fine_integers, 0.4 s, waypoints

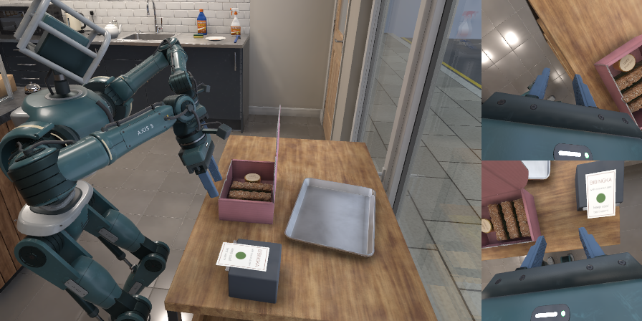R 491 -230 196, 36 0 -93, -2 -100 -1, 62. L 398 180 149, 26 23 -94, 63 -77 -1, 44. Base. Camera 591 -955 662, -4 88 -48, 100 5 0
49078,-23028,19576,-30863,377,-5677,6158,39828,17971,14915,-27985,-9965,-4907,4377,0,0,0

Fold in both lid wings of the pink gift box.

49102,-23059,19552,-30872,381,-5663,6158,39842,17945,14915,-28006,-9959,-4923,4377,671,2619,-945
